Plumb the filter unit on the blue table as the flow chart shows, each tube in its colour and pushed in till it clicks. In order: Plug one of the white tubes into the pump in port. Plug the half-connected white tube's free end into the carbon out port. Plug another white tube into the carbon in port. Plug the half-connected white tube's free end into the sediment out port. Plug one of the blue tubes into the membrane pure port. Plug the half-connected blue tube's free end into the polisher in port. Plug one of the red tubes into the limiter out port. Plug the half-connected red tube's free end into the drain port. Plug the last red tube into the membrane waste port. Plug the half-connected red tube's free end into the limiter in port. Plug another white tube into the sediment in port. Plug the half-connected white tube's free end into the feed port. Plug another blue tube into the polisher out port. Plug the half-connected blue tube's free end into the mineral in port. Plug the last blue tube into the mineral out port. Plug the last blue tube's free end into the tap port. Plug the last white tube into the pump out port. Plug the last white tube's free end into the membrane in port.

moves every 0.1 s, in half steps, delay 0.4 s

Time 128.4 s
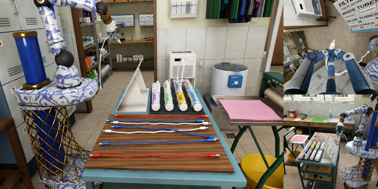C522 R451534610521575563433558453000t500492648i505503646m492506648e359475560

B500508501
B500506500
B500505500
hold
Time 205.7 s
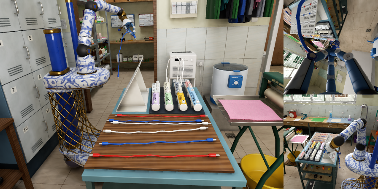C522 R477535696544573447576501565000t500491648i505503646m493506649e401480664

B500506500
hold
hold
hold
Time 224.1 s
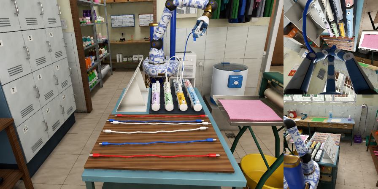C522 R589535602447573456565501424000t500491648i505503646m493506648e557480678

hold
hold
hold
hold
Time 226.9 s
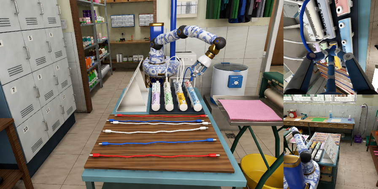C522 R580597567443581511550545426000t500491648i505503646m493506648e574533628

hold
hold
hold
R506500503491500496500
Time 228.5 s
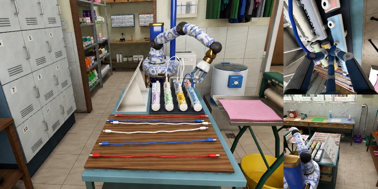C522 R581606566450587500554531422000t500491648i505503646m493506648e573524632

hold
R500502500
hold
hold
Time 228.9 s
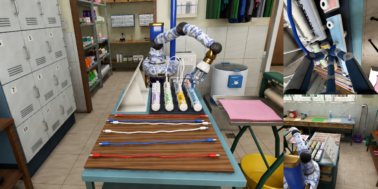C522 R581607566450587500554531422000t500491648i505503646m493506648e573525632

hold
R500504500
R500510500
R500514500
R502514499
R503514501
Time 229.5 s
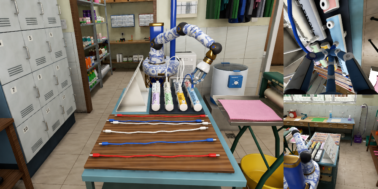C522 R581607566450587500554531422000t500491648i505503646m493506648e573525632

R501518502
R500520500
R500522500
R498524501
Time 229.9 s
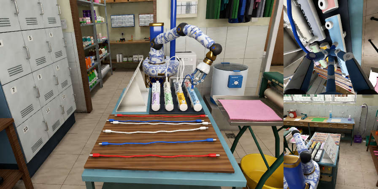C522 R582608566450587500554531422000t500491648i505503646m493506648e574526631

R498522501
R500500500
hold
hold
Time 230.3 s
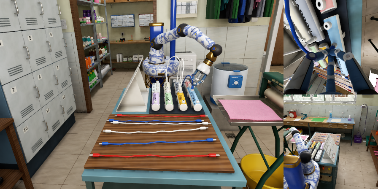C522 R582610566450587500554531422000t500491648i505502646m493504648e574527631

hold
hold
R500504500500500500500
hold
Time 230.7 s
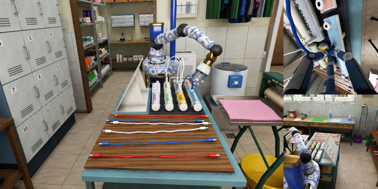C522 R582610566450587500554531422000t500491648i505502646m492504648e574527631

Rt500508496i495498497m510495495
Rt500500498i503502499m502500497
Rt500491499i511507501m493505499
Rt500489499i513508501m490507499
R498504501t500489499m490507499
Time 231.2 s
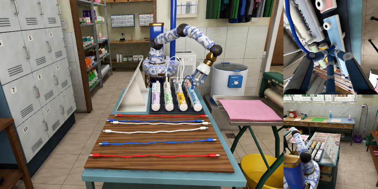C522 R582610566450587500554531422000t500491648i505502646m492504648e574527631

Rt500495500m494504500
hold
R500498500m499500500
hold
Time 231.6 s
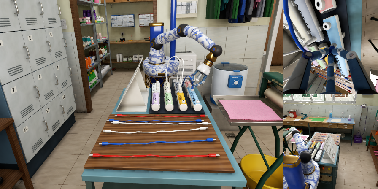C522 R582611566450587500554531422014t500484647i513507646m488507647e574527631

R500498500
R503494501
R509484499
R520466502
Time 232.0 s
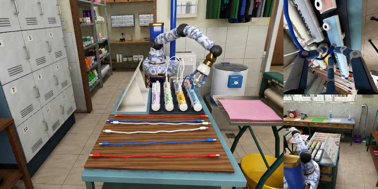C522 R582611566450587500554531422026t500478647i518510647m482511646e574527631

R527452514499502498500
R531444549494510497500
R531446584488518495500
R529450613484524493500
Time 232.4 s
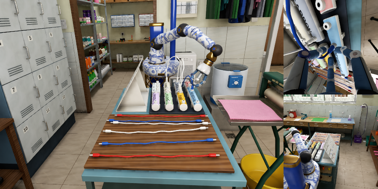C522 R583610566450587500554531422026t500479647i518510647m482511646e574527631

R525456629483528491500
R523460635483530491500
R520466637482530489500t500497500i502502500m498501500
R514478640481534488500
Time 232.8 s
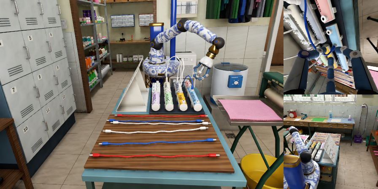C522 R589599575452588499550526417026t500479647i518510647m482511646e575516639

R507494642479538487500t500498500i502501500
R496520636476542486500
R485546629473546486500
R474570617472548484500
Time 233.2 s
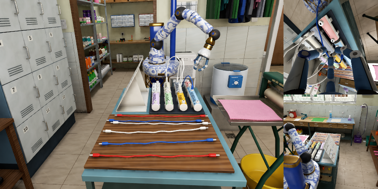C522 R594591602458590495533511406027t500478647i519511647m481511646e572496658

R467588598472546484500
R466600569476542486500
R468606540479536487500
R471610510482528489500
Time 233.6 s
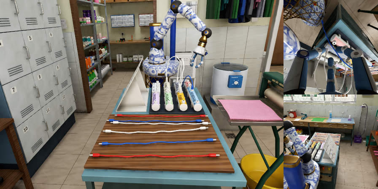C522 R594594630465593489505490401031t500476647i520512647m480512646e566485675

R473600490488520491500
R479578484492514493500
R487550489495508496500
R493524495
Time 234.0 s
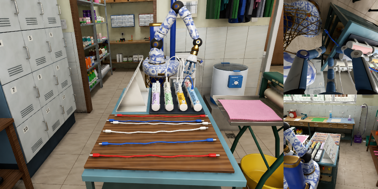C522 R588615645469593481474472408031t500476647i520512647m480512646e573487682

hold
hold
hold
R497518499504502500500
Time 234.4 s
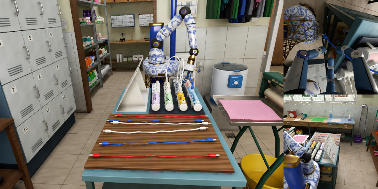C522 R583632643470593478462467413031t500476647i520512647m480512646e586497681

R493538500511502498500
R487562501515500498500
R482578501519500496500
R481580499517502497500
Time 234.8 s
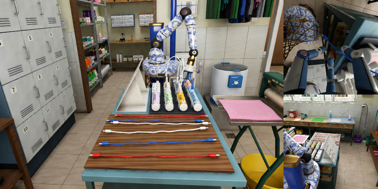C522 R583633643471593478462467414031t500476647i520512647m480512646e587498681

R482572497511502498500
R482562497
R482554497t500503500i497499500m502499500
R486542496t500505500i495498500m504498500
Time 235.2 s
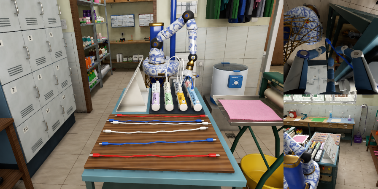C522 R580645644471595487461476411031t500476647i520512647m480512646e591506671

R492528498t500505500i496497500
R497514499t500505500i496497500m504498500
Rt500505500i495497500m504498500
R500500500t500505500m504498500
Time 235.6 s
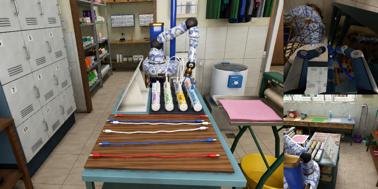C522 R577657643471595492460480410031t500476647i520512647m480512646e596519663

Rt500505500i495497500m504498500
Rt500505500i495497500m504497500
Rt500504498i494497497m505497498
R500496500t500512493i483491489m516491490
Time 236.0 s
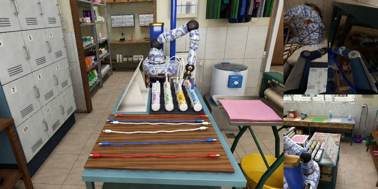C522 R576662643472596492460480411019t500483647i515508647m484509646e598522662

R500482504t500520488i474485480m526486481
R501460509502498499500t500521487i472485478m528485479
R499428514503498498500
R498400513504496495500
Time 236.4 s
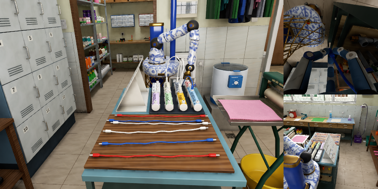C522 R576663643472596492460480411013t500487647i512507648m486508647e598523662

R497380502508490493500
R495366487513486490500t500519488
R492360479516484488500
R490356476516484488500
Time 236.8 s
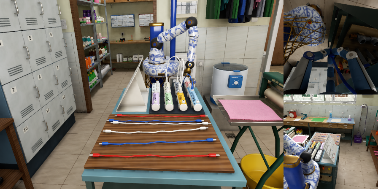C522 R576657644473596492461481410009t500489645i511506646m488507646e594514664

R493354472516484488500
R493358465516482488500
R496364454514482487500
R498366441512480488500
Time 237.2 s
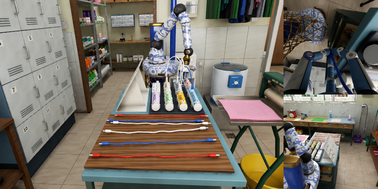C522 R575628643481598497468491406009t500489645i511506646m488507646e568489665

R499374427508480490500
R499384415505478493500
R496390403503472494500
R492398396503464494500
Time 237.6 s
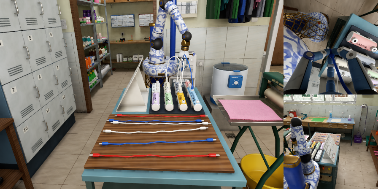C522 R574598636491599505480503402009t500489645i511506646m488507646e543477675

R487406387504452491500i472487479m528487480
R481416384504442491500
R472434384501432490500
R464448387497424490500
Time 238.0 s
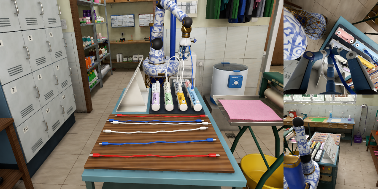C522 R574573620496600507498507400009t500489645i511506646m488507646e538476678

R451466397490422492500
R441482407485422490500
R432504419481424491500
R426526425479426487500
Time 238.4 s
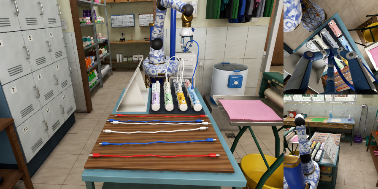C522 R571555597500600509537508408009t500489645i511506646m488507646e539480665

R427560434481432483500
R434594443486438480500
R446622455492446479500
R458634467498456476500
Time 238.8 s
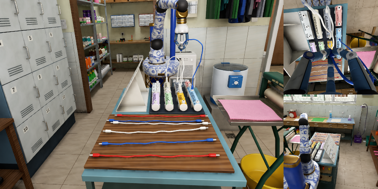C522 R559552577504600502581497442009t500489645i511506646m488507646e535484654

R464640475500462477500
R468636477501468478500t500518489i471488478m528487479
R477622484500476484500
R484604488500486488500
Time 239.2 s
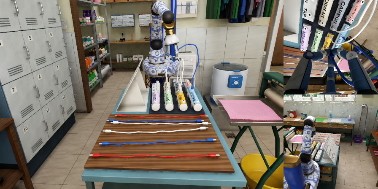C522 R546569565518598497597481483009t500490645i511506646m488507646e525490646

R493572495500494496500
R497544499
R500522500
R500508500500500500500
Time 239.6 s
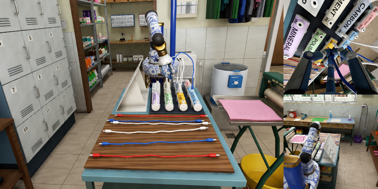C522 R540596561533594505594467506009t500489645i511506646m488507646e514504632

hold
hold
R491502505
R484506509499500498500
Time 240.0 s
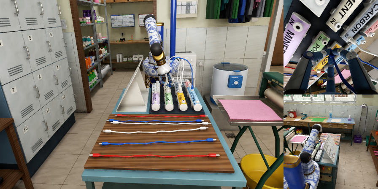C522 R540607560535594506593465509009t500489645i511506646m488507646e512510628

R482508508
R483508507
R493510504
R502510499
